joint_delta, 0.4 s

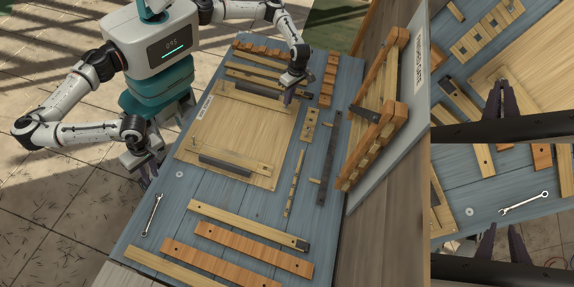R joints 89 72 -81 117 93 -97 46, 390 -331 129, 1 0 -100, 0 -100 0, 26. L joints 76 60 -77 97 83 -92 29, 473 344 59, 0 0 -100, -11 -99 0, 6. Torso joints 363. Base. Camera 903 -533 1023, -41 41 -81, 70 71 0

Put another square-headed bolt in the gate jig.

L499500500500500501500520 B500500500
